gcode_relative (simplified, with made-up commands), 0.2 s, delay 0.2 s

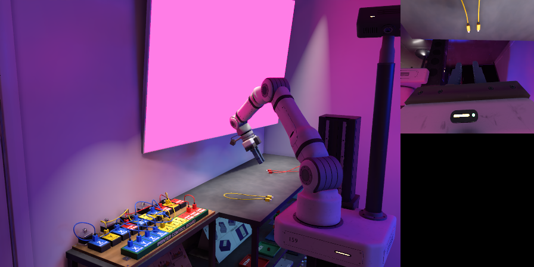R -334 -404 210, -12 51 -85, -98 -20 2, 25. Base. Camera 1260 349 654, -81 -56 -18, -57 82 0

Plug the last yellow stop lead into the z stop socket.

G91 G1 X-4.5 Y-1.4 Z-37.5 A7.1 B1.2 C0.4 S24.8
